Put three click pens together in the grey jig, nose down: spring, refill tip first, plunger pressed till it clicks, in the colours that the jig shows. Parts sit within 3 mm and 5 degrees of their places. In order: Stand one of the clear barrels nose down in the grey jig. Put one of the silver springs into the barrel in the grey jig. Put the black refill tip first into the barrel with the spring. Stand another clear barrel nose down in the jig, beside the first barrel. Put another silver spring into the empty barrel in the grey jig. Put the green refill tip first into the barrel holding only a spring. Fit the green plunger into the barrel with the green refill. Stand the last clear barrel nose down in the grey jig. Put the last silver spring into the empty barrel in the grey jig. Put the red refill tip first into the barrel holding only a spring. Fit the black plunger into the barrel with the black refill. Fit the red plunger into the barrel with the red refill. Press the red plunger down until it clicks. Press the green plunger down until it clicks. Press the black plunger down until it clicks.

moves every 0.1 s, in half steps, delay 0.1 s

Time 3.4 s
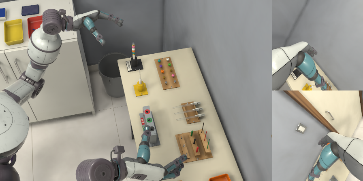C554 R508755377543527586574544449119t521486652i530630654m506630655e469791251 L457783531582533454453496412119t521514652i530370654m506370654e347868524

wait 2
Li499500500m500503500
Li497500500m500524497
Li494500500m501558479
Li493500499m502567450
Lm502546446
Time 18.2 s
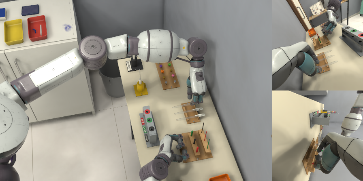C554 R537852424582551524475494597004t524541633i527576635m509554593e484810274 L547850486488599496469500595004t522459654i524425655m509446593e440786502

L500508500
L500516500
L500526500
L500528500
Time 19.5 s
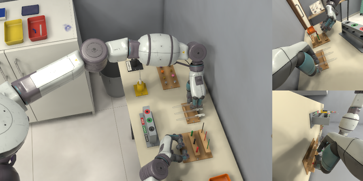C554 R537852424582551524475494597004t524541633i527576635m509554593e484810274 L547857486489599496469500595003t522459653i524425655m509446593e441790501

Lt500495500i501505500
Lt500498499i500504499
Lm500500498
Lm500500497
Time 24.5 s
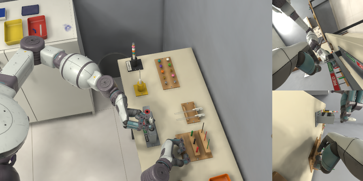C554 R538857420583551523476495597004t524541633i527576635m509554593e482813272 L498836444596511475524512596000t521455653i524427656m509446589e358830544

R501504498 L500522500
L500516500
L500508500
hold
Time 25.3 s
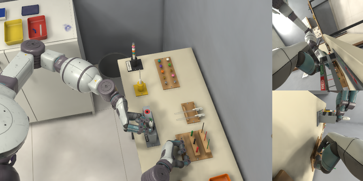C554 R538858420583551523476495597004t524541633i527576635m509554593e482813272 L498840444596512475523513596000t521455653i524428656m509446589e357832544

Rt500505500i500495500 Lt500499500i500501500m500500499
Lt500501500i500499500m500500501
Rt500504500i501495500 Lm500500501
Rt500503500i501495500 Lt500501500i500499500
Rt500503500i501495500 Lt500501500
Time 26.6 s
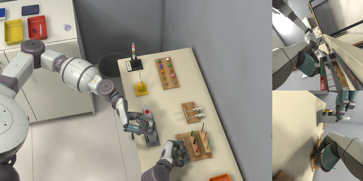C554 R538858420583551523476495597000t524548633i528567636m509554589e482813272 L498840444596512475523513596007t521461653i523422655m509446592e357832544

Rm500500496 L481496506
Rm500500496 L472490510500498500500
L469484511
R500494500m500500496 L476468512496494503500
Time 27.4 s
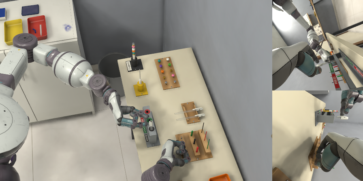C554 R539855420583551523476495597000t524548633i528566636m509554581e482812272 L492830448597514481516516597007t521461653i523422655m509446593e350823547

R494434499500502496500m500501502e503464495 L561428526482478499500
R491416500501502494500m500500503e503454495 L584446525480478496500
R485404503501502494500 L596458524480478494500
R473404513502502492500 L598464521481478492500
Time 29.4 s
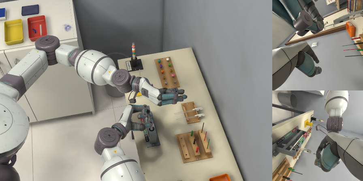C554 R501821444592534521479495598000t524549633i528565635m509555584e495806300 L530805461599508512485546588007t521461653i523422655m509446593e379824541

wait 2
R500500500501500498500e500496500
R500502500505500496500e498506495
R500502500508500493500
R500504500509500491500
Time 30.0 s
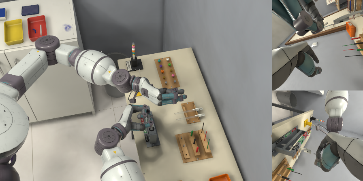C554 R501821444592531522479493598000t524549633i528565635m509555584e495807299 L530805461599508512485546588007t521461653i523422655m509446593e379824541

R500502500510500490500
R498502499510500490500
R499502497510500490500
R498502499509500491500
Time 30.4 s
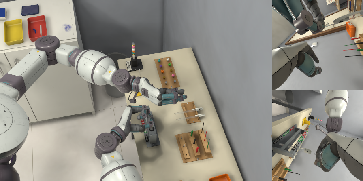C554 R501821444594523524479487597000t524549633i528565635m509555584e493813298 L530805461599508512485546588007t521461653i523422655m509446593e379824541

R500502500511500492500
R500504500512500490500
R500504500510500490500
R498504499510500490500
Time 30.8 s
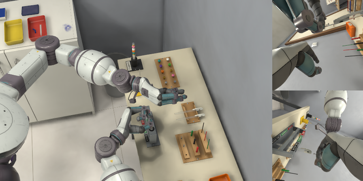C554 R501821444596515525478482596000t524549633i528565635m509555584e492819297 L530805461599508512485546588007t521461653i523422655m509446593e379824541

R498502499509500491500t501502499i500499500
R498502499506500492500e496512495
R500500500
Ri500498499
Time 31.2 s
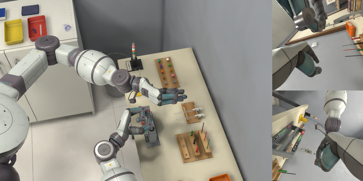C554 R501821443596510526477478595000t524549633i528565635m509555584e491823296 L530805461599508512485546588007t521461653i523422655m509446593e379824541

hold
hold
hold
R500500500501500498500
R500502500501500494500
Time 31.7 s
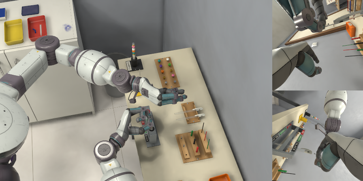C554 R501821443596509526477478595000t524549633i528565635m509555584e491822296 L530805461599508512485546588007t521461653i523422655m509446593e379824541

R500504500500500491500
R497504501498500490500
R497504501499500488500
R500506500499500488500
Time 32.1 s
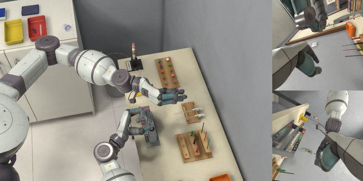C554 R501822443597504526476480595000t524549633i528565635m509555584e490824296 L530805461599508512485546588007t521461653i523422655m509446593e379824541

R500510500
R500512500
R500514500
R502514501
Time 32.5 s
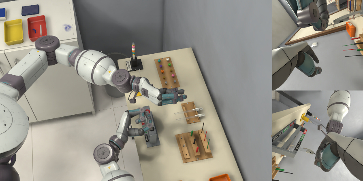C554 R501824444597500526475481595000t524549633i528565635m509555584e490827296 L530805461599508512485546588007t521461653i523422655m509446593e379824541

R500512500
R500510500
hold
hold
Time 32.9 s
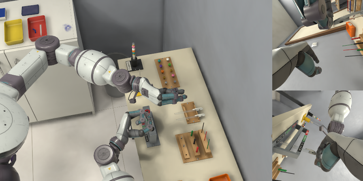C554 R501826444597500526475481595000t524549633i528565635m509555584e489828296 L530805461599508512485546588007t521461653i523422655m509446593e379824541

hold
Rt500501500m500500501
R501500498
hold
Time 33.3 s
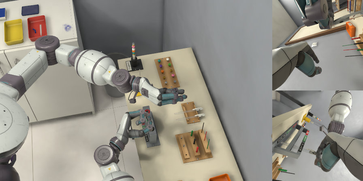C554 R501826444597500526475481595000t524549633i528565635m509555584e489828296 L530805461599508512485546588007t521461653i523422655m509446593e379824541

Rm500500501
hold
Rt500501500m500500502
Ri500499500m500500502
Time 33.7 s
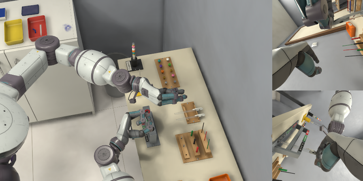C554 R501826443597500526475481595000t524549633i528565635m509555585e489828296 L530805461599508512485546588007t521461653i523422655m509446593e379824541

Rm500500502
Rt501500500 L500502500
Rt501500500i500500499m500500499 L500508504500498500500
Rt500499500 L498516508499496502500
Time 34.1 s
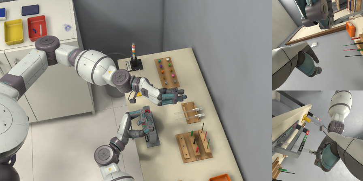C554 R501826443597500526475481595000t525548633i528565636m509554587e489828296 L530805461599508513485546588007t521461653i523422655m509446593e379825541

Ri500501500 L497530514499494506500
Rt500498500i500504500m500500501 L496544520498490508500
Rt500494500i499507500m500500503 L496552525498488508500
R500498500t500492500i499509500m500500505 L495558527498488508500
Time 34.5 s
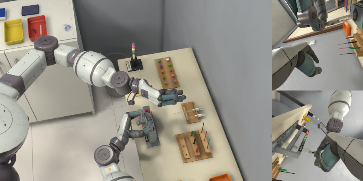C554 R501826443597500526475481595000t524546633i528569635m509554587e489828296 L529814465597513519477546586007t521461653i523422655m509446593e376825542

R502488501t500494500m500500505 L497556528499488511500
R504478500t500498500e508478502 L495558527499488511500
R516468500499502502500m500500502 L494554528497486510500
R533466502495504504500 L494558528497486510500e489502503
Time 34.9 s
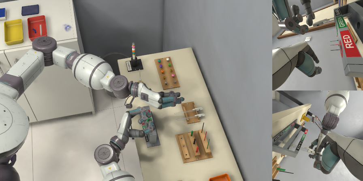C554 R502822443597500525475481595004t524540633i527576635m509554592e490825296 L528826471594520527467545583007t521461653i523422655m509446593e373827542

R557476503493506505500 L497552528498488508500
R578492503492508507500 L497550523498490508500
R598502500491510509500e506464497 L498538517498492508500
R608504501488510510500e509456500 L497524510500494504500
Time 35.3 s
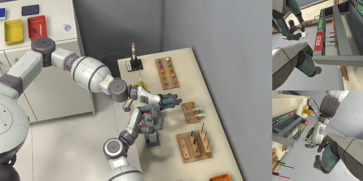C554 R517820444598506520481486597004t524541633i527576635m509554593e492818296 L527836476591525533459545579007t521461653i523422655m509446593e371828542

R614502500488512510500e511456506 L495508502498492499500
R614506502488512510500e511462513 L488500493496488495500
R614508504488512510500e511464517 L479486484491476491500
R610512502488510510500e510468524 L469480477488466484500
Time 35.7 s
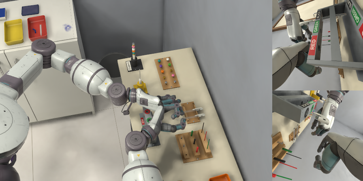C554 R541821444599513511490493599004t524541633i527576635m509554593e494810298 L525835476588524541453548574007t521461653i523422655m509446593e371831541

R589526503488510510500 L461478468481460476500
R569540503491508509500 L458478468477458472500
R540544506 L460484474473462470500e530588448
R521534502496502503500 L467488482475470471500
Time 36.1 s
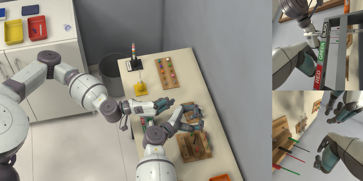C554 R556828444598519504496499600004t524541633i527576635m509554593e495809303 L516831471578518560446567551007t521461653i523422655m509446593e377847533

R506518501 L477492488481480476500
L486496492488488484500
L495498497
L498500499499496497500
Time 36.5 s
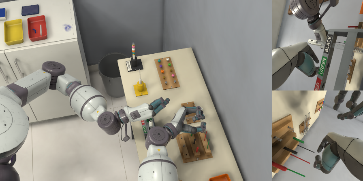C554 R557830444598519504496500600004t524541633i527576635m509554593e495809303 L513830470574516565450578538007t521461653i523422655m509446593e378855528

L500498500501498498500
hold
hold
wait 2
R500506500
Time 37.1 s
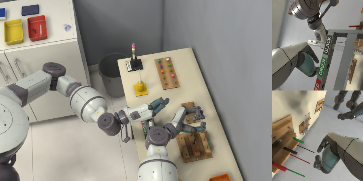C554 R557830444598519504496500600004t524541633i527576635m509554593e495809303 L513830469574515566450578538007t521461653i523422655m509446593e379856527

R500512500
R499518502
R499520502
R500520500
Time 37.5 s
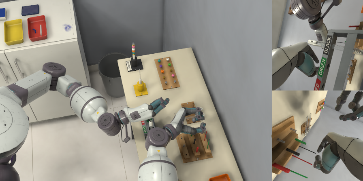C554 R557832444598519504496500600004t524541633i527576635m509554593e495811303 L513830469574515566450578538007t521461653i523422655m509446593e379856527

R500518500
Re501500503
hold
hold
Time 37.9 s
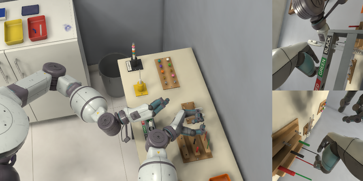C554 R557835444598519504496500600004t524541633i527576635m509554593e495813304 L513830469574515566450578538007t521461653i523422655m509446593e379856527

hold
Rt500502500i500498500
Rt500505500i500495500
Rt500505500
Rt500504500i501495500
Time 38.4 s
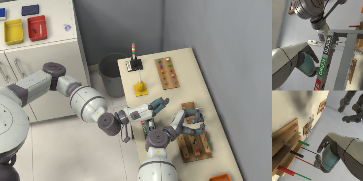C554 R557835444598519504496500600000t524545633i527572636m509554593e495812304 L513830469574515566450578538007t521461653i523422655m509446593e379856527

Rt500503500i501495500
Rt500503500i501495500
Rt500504500i500496500
Rt500504500 L504502502503502504500
